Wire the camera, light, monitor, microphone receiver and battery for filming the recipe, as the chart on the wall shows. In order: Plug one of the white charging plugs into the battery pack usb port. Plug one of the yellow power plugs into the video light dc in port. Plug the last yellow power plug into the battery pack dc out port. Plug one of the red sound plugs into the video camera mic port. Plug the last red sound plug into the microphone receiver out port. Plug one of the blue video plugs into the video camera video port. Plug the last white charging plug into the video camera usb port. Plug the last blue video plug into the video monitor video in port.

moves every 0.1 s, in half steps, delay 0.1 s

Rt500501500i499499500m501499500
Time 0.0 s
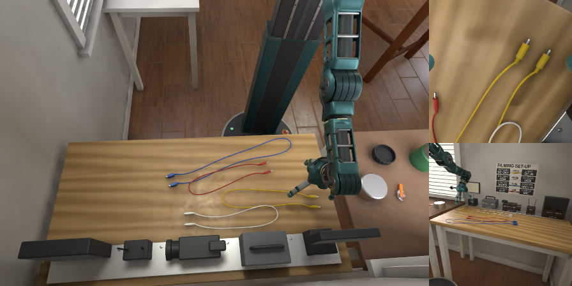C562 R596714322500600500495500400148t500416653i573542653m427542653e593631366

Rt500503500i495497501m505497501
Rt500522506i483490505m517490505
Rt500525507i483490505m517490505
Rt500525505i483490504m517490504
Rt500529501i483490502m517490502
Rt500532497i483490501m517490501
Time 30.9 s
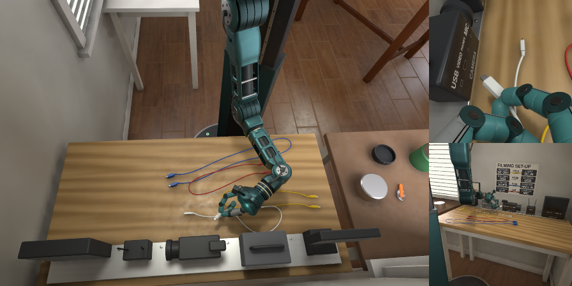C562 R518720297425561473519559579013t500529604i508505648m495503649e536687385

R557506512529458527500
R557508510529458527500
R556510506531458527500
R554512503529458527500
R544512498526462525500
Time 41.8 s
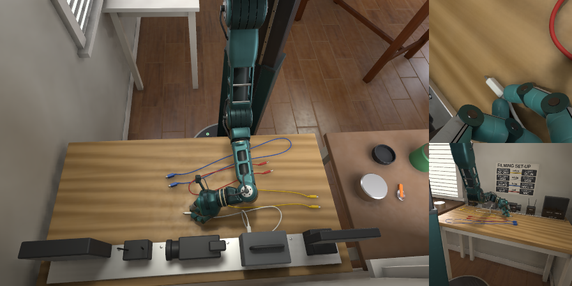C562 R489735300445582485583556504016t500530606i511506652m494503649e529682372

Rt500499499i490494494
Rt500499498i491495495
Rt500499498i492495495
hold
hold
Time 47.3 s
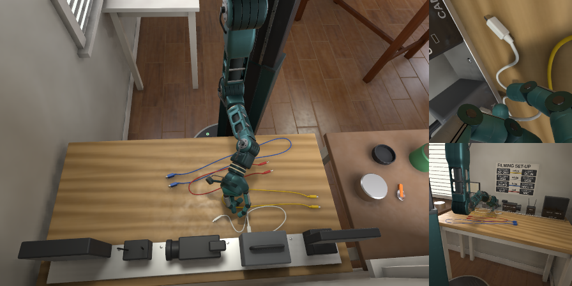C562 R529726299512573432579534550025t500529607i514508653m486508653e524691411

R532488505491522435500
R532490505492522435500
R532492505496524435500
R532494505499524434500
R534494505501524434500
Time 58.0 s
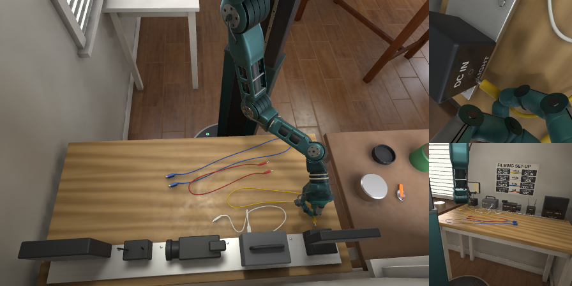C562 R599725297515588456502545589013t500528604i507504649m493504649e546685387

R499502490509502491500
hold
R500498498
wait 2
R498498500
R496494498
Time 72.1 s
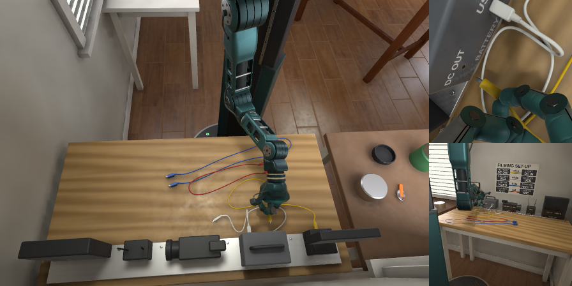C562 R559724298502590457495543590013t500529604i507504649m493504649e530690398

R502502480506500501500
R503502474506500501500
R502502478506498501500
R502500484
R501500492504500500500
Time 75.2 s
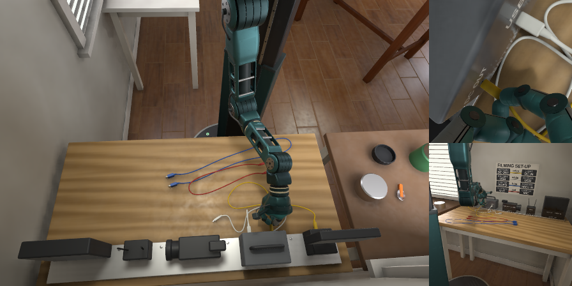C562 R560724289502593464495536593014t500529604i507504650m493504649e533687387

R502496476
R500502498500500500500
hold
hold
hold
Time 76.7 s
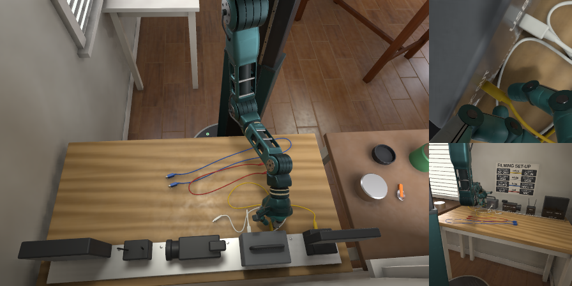C562 R560725288502593464495536593026t500529604i515509652m485509652e534687386

hold
Rt500500502m501500501
R500500500t500500501
hold
R500498498
R500486496
R501474494
R501462492
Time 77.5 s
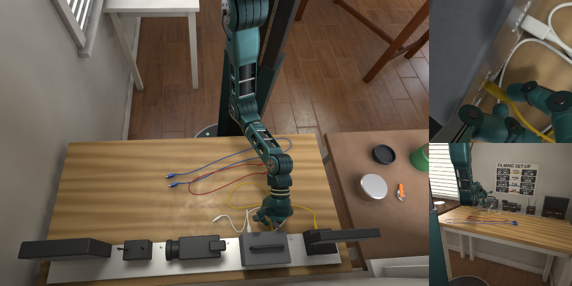C562 R560723288502593464495536593025t500529607i514508652m486508653e534687386

R501458490
R501450486492500497500
R506446484484500494500
R506430482473500493500
R508410479463500490500
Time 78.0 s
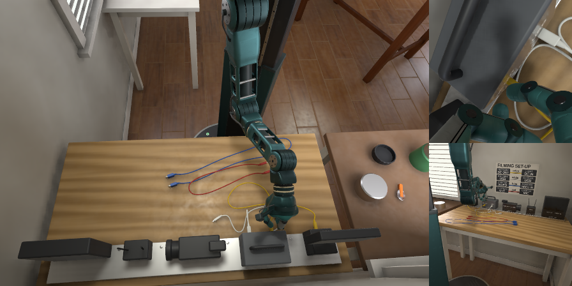C562 R561711284504590457496543590025t500530607i514508652m486508653e535686383

R506394481453498489500
R505386486449498489500
R506384497447496489500
R508382503447494489500
R509384513447492491500
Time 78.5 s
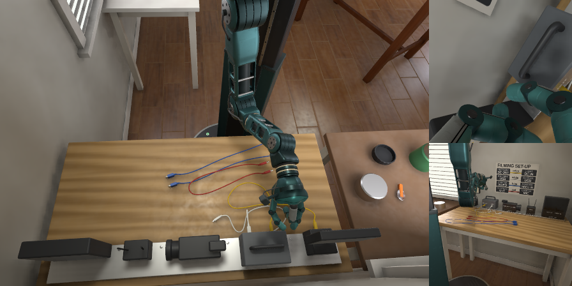C562 R563682280513564424500576565025t500530607i514508652m486508653e533688389

R512384523446490493500
R514390536446486495500
R520392544448484497500
R525398555450482499500
R530404563451478503500
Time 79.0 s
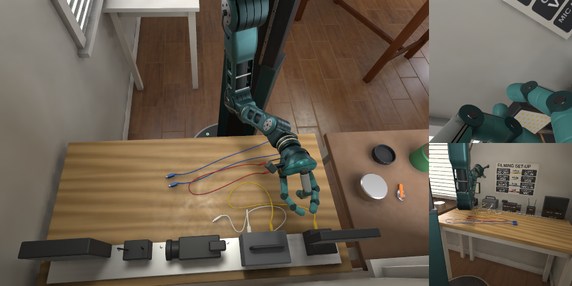C562 R567652288525524406499597524025t500529607i514508652m486508653e530690397

R535416572451474507500
R540426578453472509500
R548444585456468516500
R555462590460466520500
R561486591465462527500
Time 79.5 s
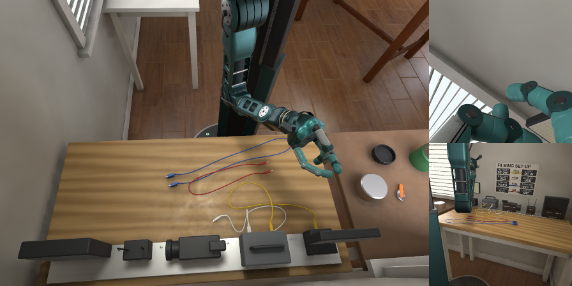C562 R578632308547489412489598483025t500529607i514508652m486508653e526691406

R563504591469460531500
R564530587474460536500
R560552580482460538500
R553572572488462543500
R544584563494464544500
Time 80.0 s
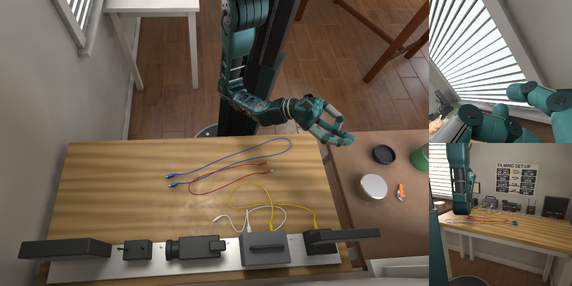C562 R594638331576490436473585455025t500530607i514508652m486508653e523691413

R535596556500466544500
R525604549504470545500
R516610542505472547500
R508612539509472547500
R496610536511474545500
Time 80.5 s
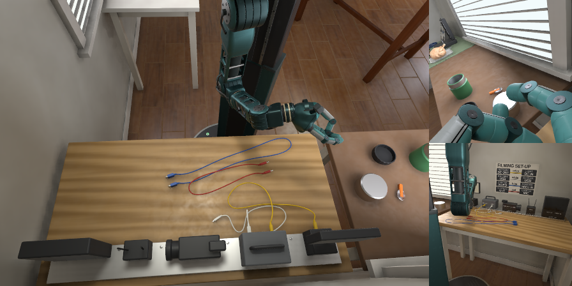C562 R602664345588523458456571445025t500530607i514508652m486508653e522690416

R487610533515478546500
R478610534517478546500
R471608533520480544500
R463606532522480544500
R455602532524482545500
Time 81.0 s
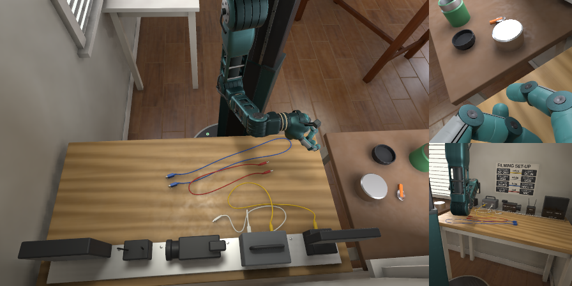C562 R597693355578560481441559445024t500529607i514508652m486508653e522690416

R447598531525482547500
R442590532526484545500
R447576531524486541500
R453560527523490532500
R466542521518492524500
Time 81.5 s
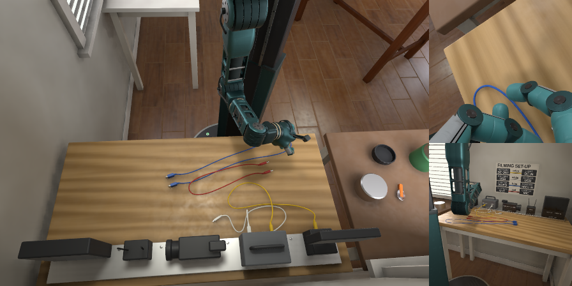C562 R583717364551586506429546447025t500530607i514508652m486508653e523691413

R477530514513494515500
R489516507
R496506504
R500500502500500502500
hold
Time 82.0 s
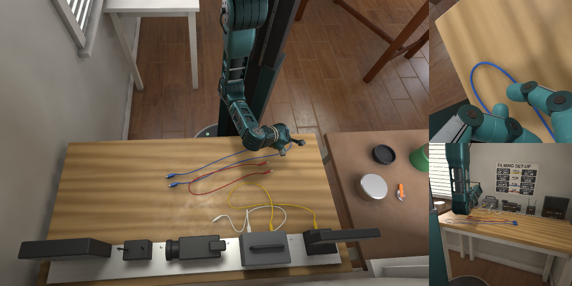C562 R578723367543589515427544448025t500530607i514508652m486508653e524691412

hold
hold
B500500495
B501500485
B501500472
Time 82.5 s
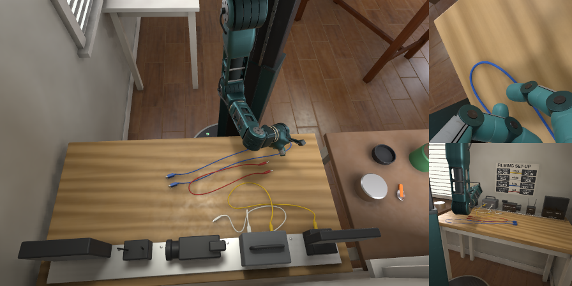C562 R578723366543589514426543448024t500529607i514508652m486508653e524691412

B502500461
R498500498 B502500451
B503500442
B503500434
B504500427
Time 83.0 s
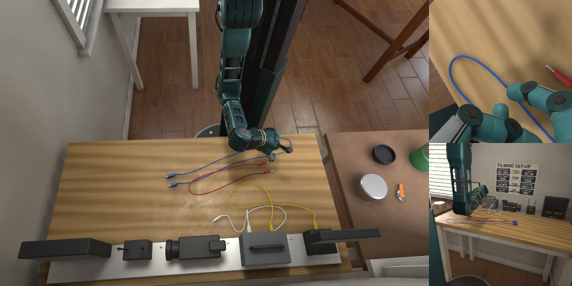C562 R567723359544589507419543461024t500529607i514508652m486508653e521691412

B504500421
B504500418
R498500500500502500500 B504500416
B504500416
B504500416
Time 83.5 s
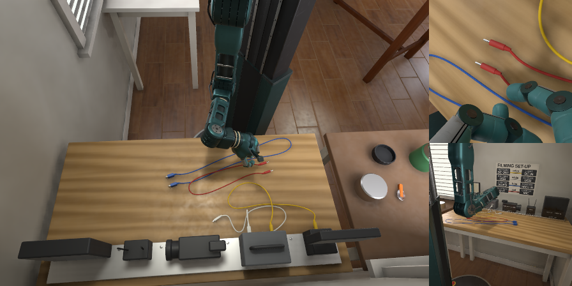C562 R545723351545589494411543486025t500530607i514508652m486508653e517691415

B504500419
B504500424
B503500430
B503500438
B503500446
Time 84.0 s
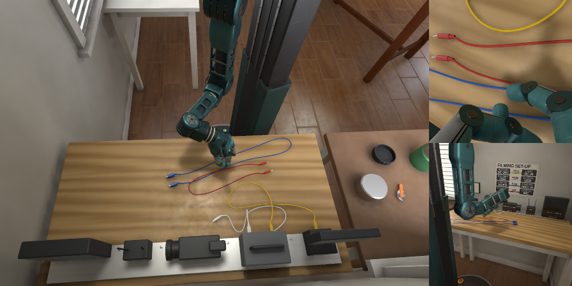C562 R523723349541589482411544511025t500530607i514508652m486508653e513691419

B503500456
R502500499 B502500466
B501500478
R503498500500498500500 B500500490
hold
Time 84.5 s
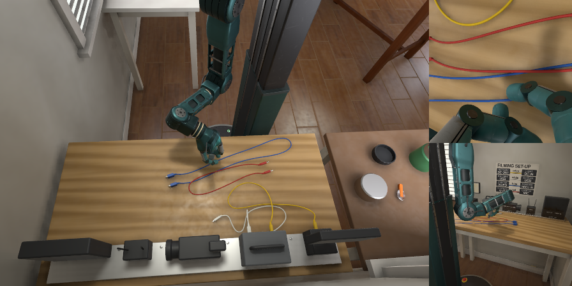C562 R513723351539589477413544522024t500529607i514508652m486508653e512691421

hold
hold
hold
hold
hold
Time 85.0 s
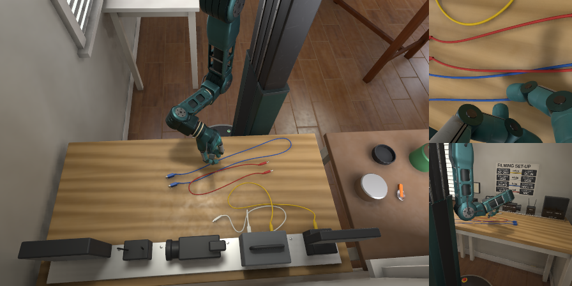C562 R513722351539589477413543521025t500530607i514508652m486508653e512691421

E501500
E514500
E541500
E576500
E607500
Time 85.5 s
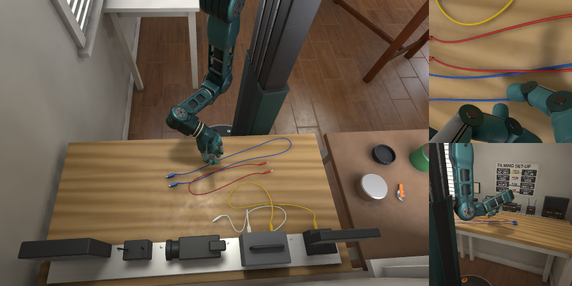C562 R513722351539589477413543521025t500530607i514508652m486508653e512691421

E623500
E620500
E598500
E563500
hold
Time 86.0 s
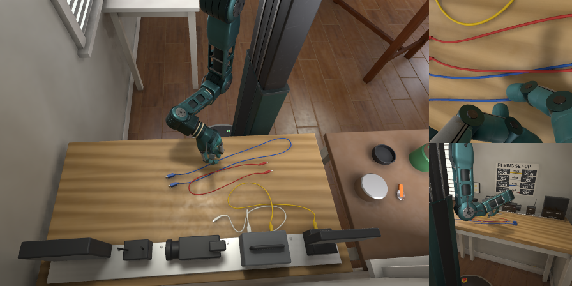C562 R513722351539589477413543521024t500529607i514508652m486508653e512691421

hold
hold
hold
hold
hold
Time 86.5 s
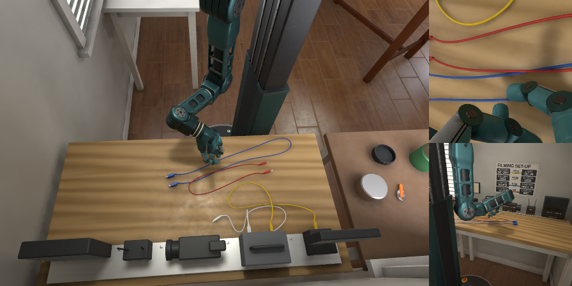C562 R513722351539589477413543521024t500529607i514508652m486508653e512691421

R518498495502492500500
R538496489504484500500
R559494482504474498500
R573494478506468498500
R585492473506462498500
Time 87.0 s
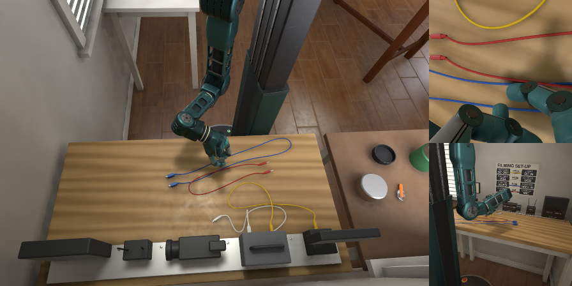C562 R522722348542590485411543511025t500530606i514508652m486508653e510691418

R593492471508460498500
R597496471508458496500
R597500471508458496500
R583506473506462496500
R567510480504470496500
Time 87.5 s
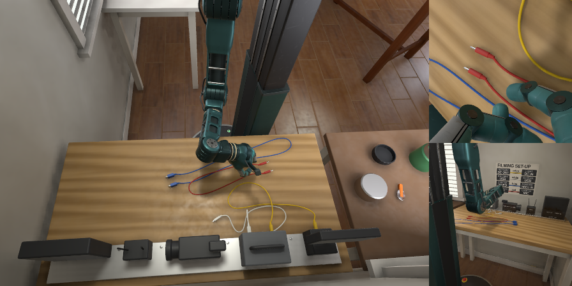C562 R546721342544589507413545482025t500530607i514508652m486508653e508689402

R544518487504480498500
R524520493502488498500
R508514498500494498500
hold
hold
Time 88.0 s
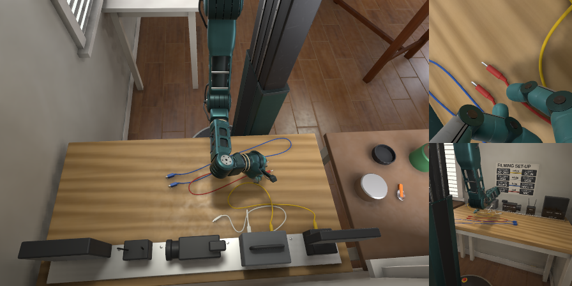C562 R554725339544588515417547471024t500529607i514508652m486508653e511686392

R500500500500500500500
hold
R502502500
R510512504
R520526507
R526534509500498500500
R526536507
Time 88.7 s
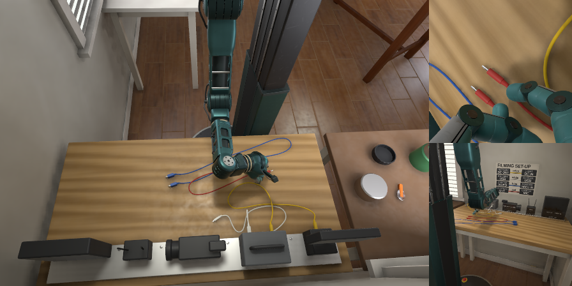C562 R557728340544588515417547471024t500529607i514508652m486508653e512686392

R518534505
R512530504
R506520502
R502512500
hold
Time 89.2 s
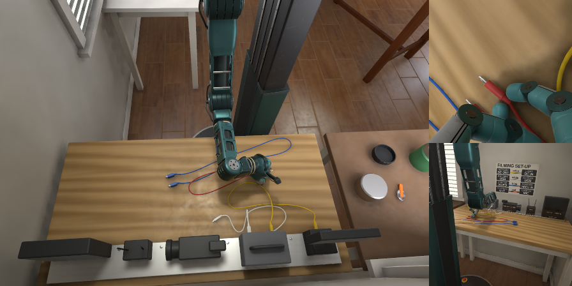C562 R560735341544588516417547470024t500530607i514508652m487507652e513686392

Ri499500501m498501500
Ri500500502m497502501
Rm496502502
Ri493496500m507496499
Ri486492491m515492491
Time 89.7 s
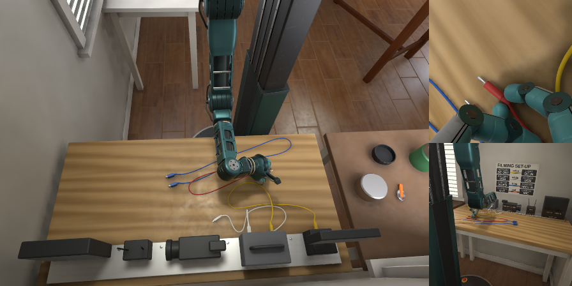C562 R560735341545588515417547470022t500530607i512507652m487508652e513686392

hold
Rt500500498i490494492m510495493
Ri492496495
hold
hold
R500500500
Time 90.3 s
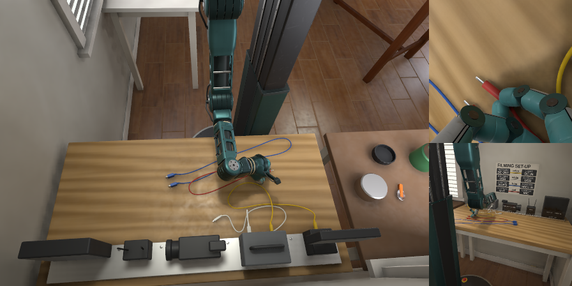C562 R560736341544588516417547470014t500529605i507504649m493504649e513687392

hold
hold
Rt500500502i490494493m510494495
Rt500499499i486492490m514492490
Rt500499498
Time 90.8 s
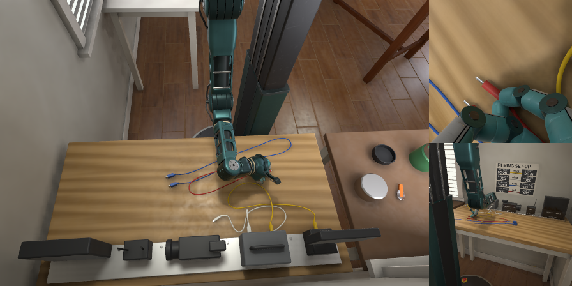C562 R560736341544588516417547470014t500529606i507504649m493504650e513687392

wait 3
Rt500501501
hold
hold
R494480498500504500500
R486458494500510500500
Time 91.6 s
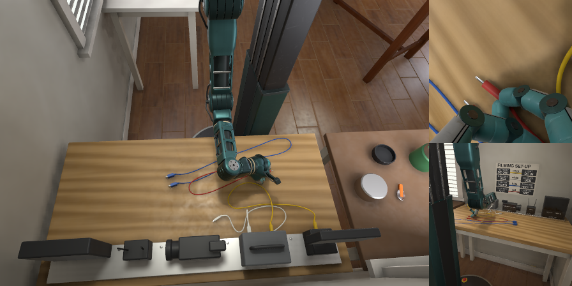C562 R560736341544588516417547471014t500529604i507504649m493504649e513687392

R465446483502524502500
R445446474502538502500
R425456464502550502500
R415466459500556500500
R411478457500558502500
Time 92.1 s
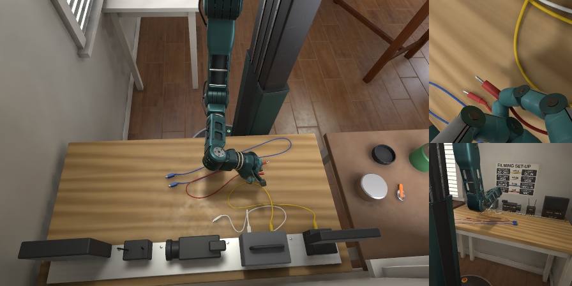C562 R548723335546589503411546497014t500530604i507504649m493504649e509688397

R413484455502558502500
R413490455502558502500
R413494455500558504500
R413496455500558504500
R413498455500558504500
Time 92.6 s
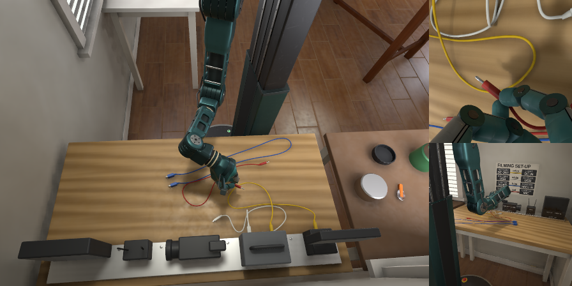C562 R525720322540589481421545542014t500529604i507504649m493504649e506689403

R415500453500558504500
R415502453500558504500
R414502451500558504500
R414504449500560502500
R416506444500560502500
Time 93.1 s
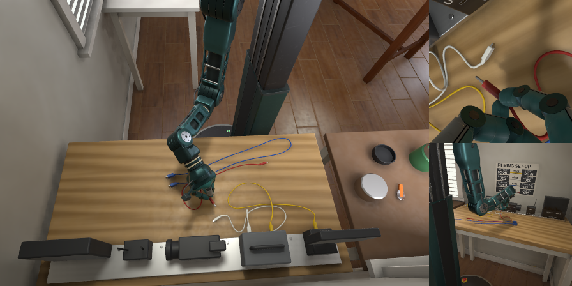C562 R502720310525590465451543576014t500530604i507504649m493504649e504689404

R420510444502558504500
R434510448500550504500
R453510453500540504500
R471512463500528504500
R485510472500520502500
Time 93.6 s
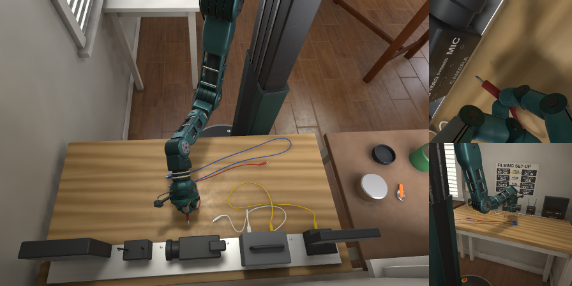C562 R484722297507591459488542590014t500529604i507504649m493504649e502688398

R494506486
hold
R500502500500500502500
hold
hold
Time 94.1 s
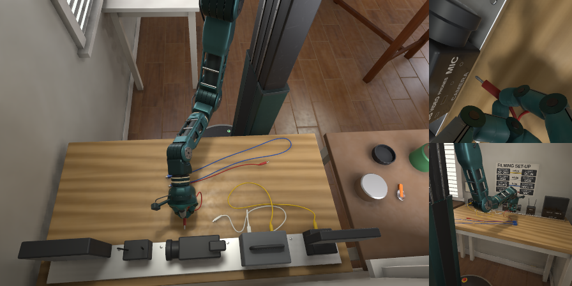C562 R483723294503591459493541591014t500530604i507504649m493504649e502687396

R500500502
R500500496
R502500486502500500500
R503502476504498500500
R503502476504498500500
R503502480
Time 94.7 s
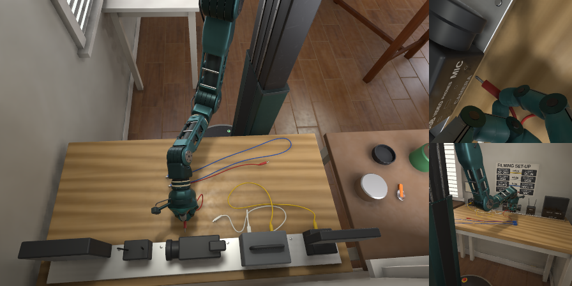C562 R483724291503592460493540591014t500529604i507504649m493504649e501686393

R502502486502500500500
hold
R500500498
hold
hold
hold
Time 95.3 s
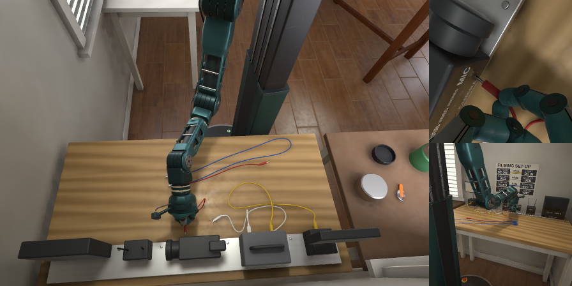C562 R484724289503592462492539592014t500530604i507504649m493504649e501685389

R500498500
R498494498
R496490496
R496492496
R498500496
R502506498
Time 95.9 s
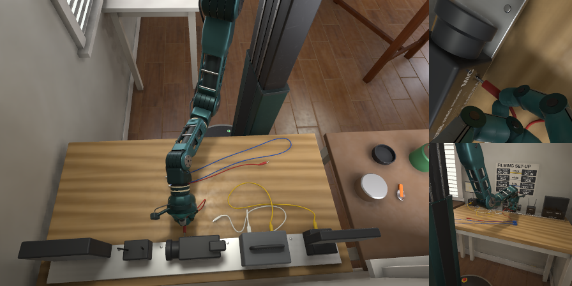C562 R483723288503592461492539592014t500529604i507504649m493504649e500685389

R504508498
R506508498
R506508498
R504506498
R500502498
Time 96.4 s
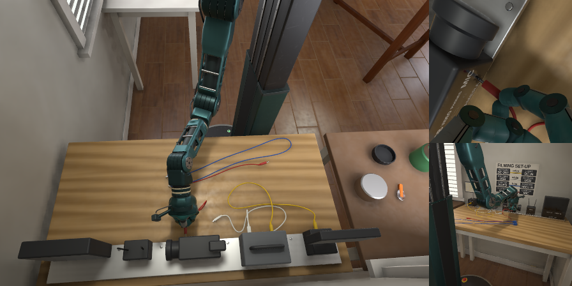C562 R484725287503592462492539592014t500530604i507504649m493504649e501685388

R500498496
R498496494
R498496494
R498496494
R500496494
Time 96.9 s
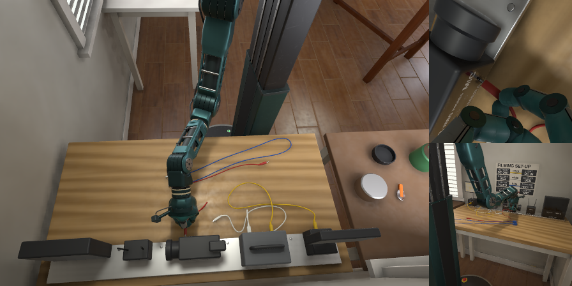C562 R484725286503592462492538592014t500529604i507504649m493504649e500684387

R500498490
R502498486
R502498484
R502496484
R501496480
